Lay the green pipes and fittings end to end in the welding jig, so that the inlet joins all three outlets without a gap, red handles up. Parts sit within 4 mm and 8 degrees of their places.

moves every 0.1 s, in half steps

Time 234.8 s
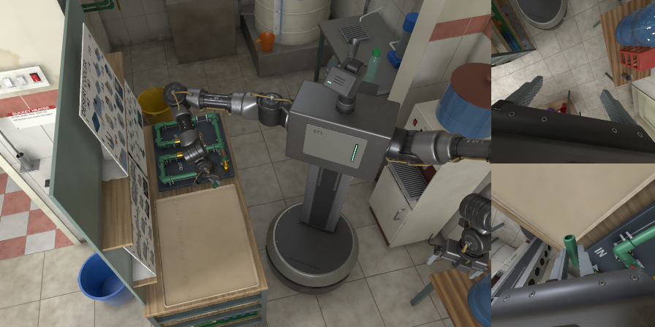C554 R460859489518597514408511538019e429766527 L651787356500600500592500462110e692703402

R468500603504526511500
R468502603506528509500
R467502605506528509500e550482604 Le500502500
R468500603507526510500e549464589
R469498606507526510500e550450574
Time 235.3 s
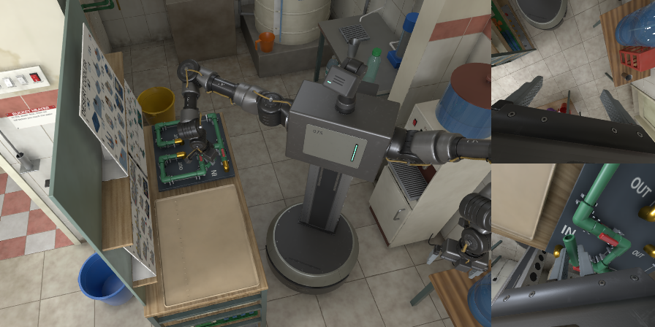C554 R451859517513598516420501560019e441762556 L651787356500600500592500462110e692703402

R470500605508526509500e548454566
R470500605508526509500
R471500606508526509500
R473500607507526508500
R476500607507528508500e553480549
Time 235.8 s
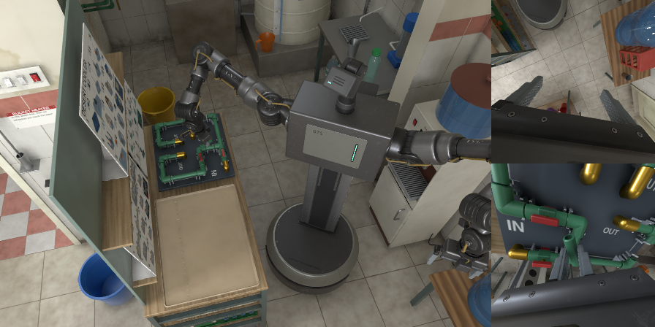C554 R444859546511597520438491578019e455752572 L651787356500600500592500462110e692703402

R476500607510528507500e548486543
R477500605510526507500e539490531
R477500605511526506500e532488524
R479500606511526506500e529494521
R479500606511526506500
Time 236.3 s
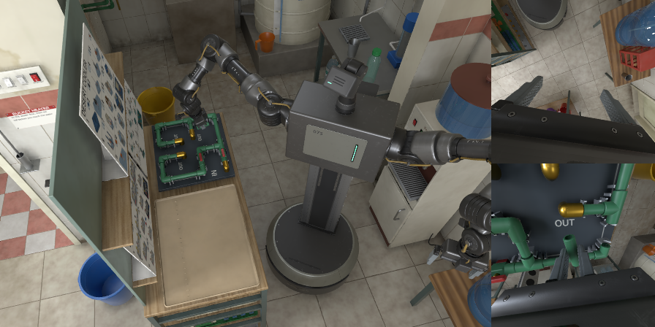C554 R438859574512596525459481589019e465750580 L651787356500600500592500462110e692703402

R480500605511526506500
R479500599509524504500
R482504581508520503500e507516508
R486510562508516503500e502528507
R494520538506510502500e500524503
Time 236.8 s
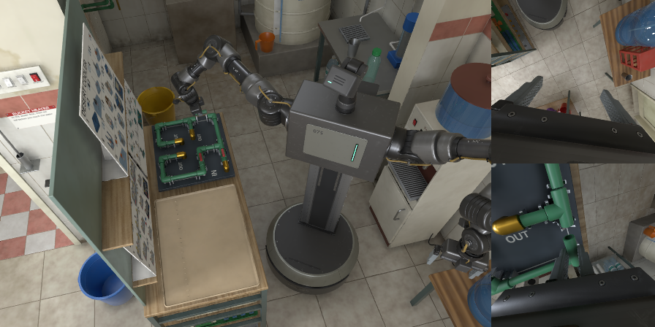C554 R434861596514594530478474594019e468752582 L651787356500600500592500462110e692703401

R496526519e492522497
R498522506e491518496
R500514500e494514498
hold
hold
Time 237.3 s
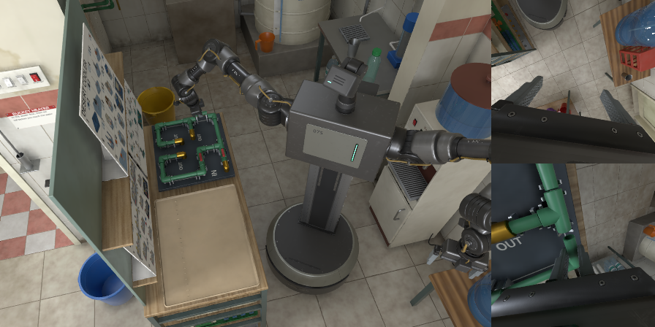C554 R434865598514594531478473594019e467756582 L651787356500600500592500462110e692703401

hold
hold
R499504502500502500500
R499510502
R500518500
R500522500502500501500
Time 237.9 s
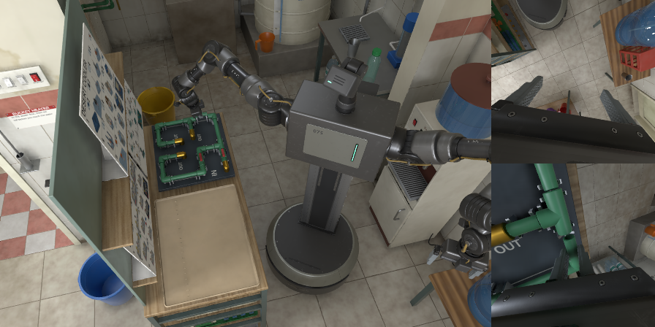C554 R434868598514594530479473594019e466758582 L651787356500600500592500462110e692703401

R500522500
R500522500
R500518500
R500510500
R500504500
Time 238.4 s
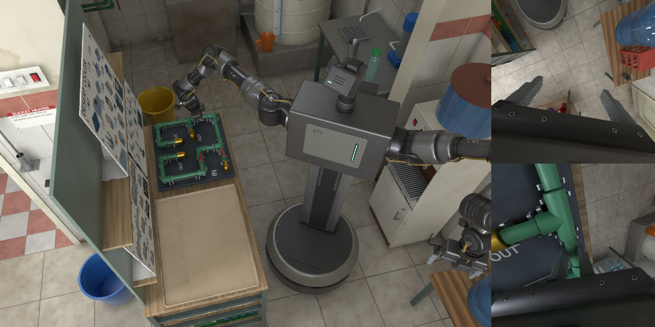C554 R434872598514594531479472594019e465761581 L651787356500600500592500462110e692703401

hold
hold
R500500500500500500510
hold
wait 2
R501498498
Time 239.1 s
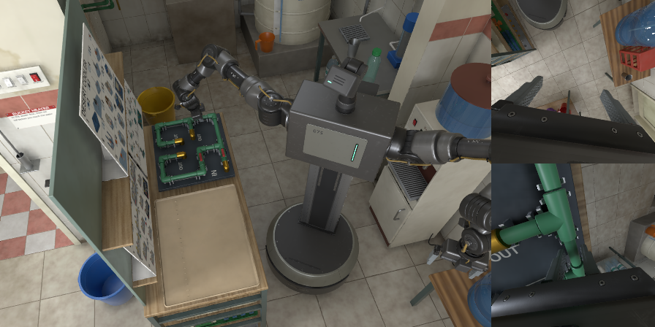C554 R434873598514594531479472594029e465762581 L651787356500600500592500462110e692703401

R502490497
R504478495
R503458490
R504438485e517456508
R505426484497500500500e526450512
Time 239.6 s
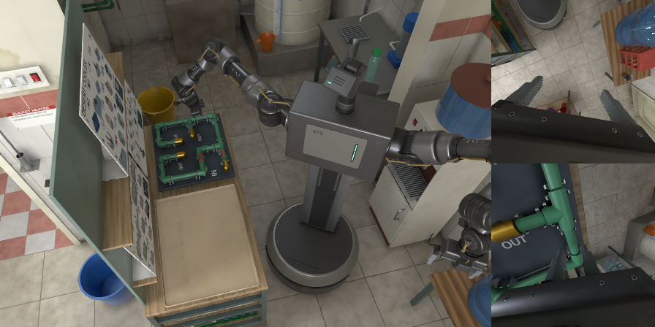C554 R434862595514594531479472594029e467755582 L651787356500600500592500462110e692703402

R503420490494500501540e532446514
R500418500490498503540e538444516
R497422510486498505540
R498424516482498507536
R498432516482498507500
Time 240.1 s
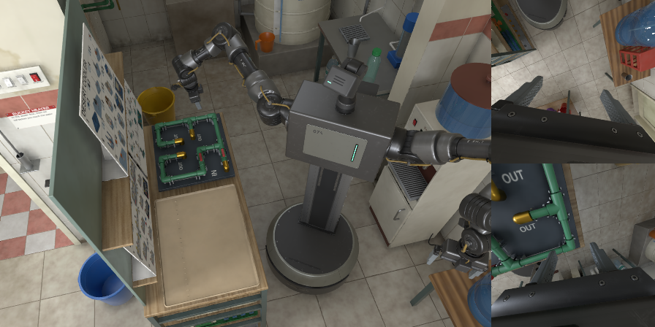C554 R434841597509598520479482596069e478741586 L651787356500600500592500462110e692703402

R499450512488500503500
R497468508493500502500
R496486502
hold
hold
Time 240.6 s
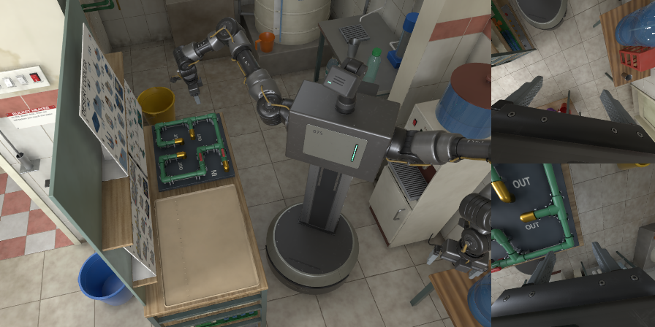C554 R434835598507598516479486597070e482736587 L651787356500600500592500462110e692703402

hold
hold
hold
hold
R500500500
hold
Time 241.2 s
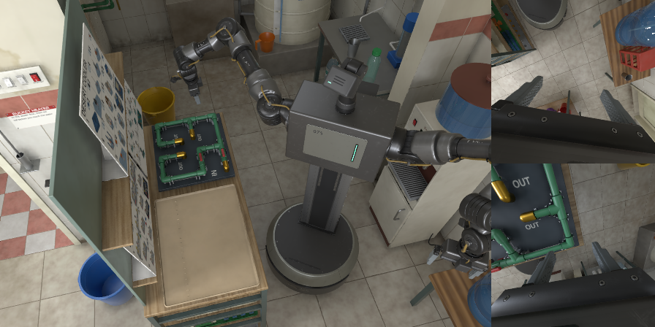C554 R434835598507598516479486597070e482736587 L651787356500600500592500462110e692703402

hold
hold
hold
hold
hold
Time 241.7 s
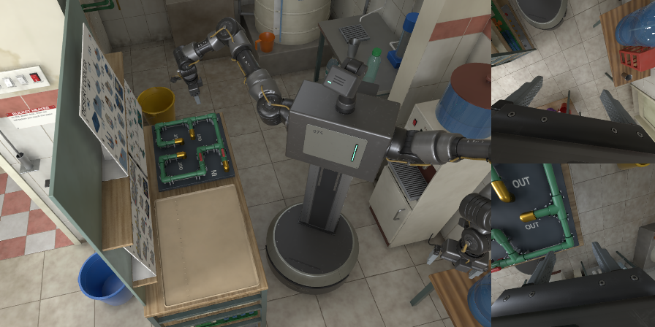C554 R434835598507598516479486597070e482736587 L651787356500600500592500462110e692703402

done
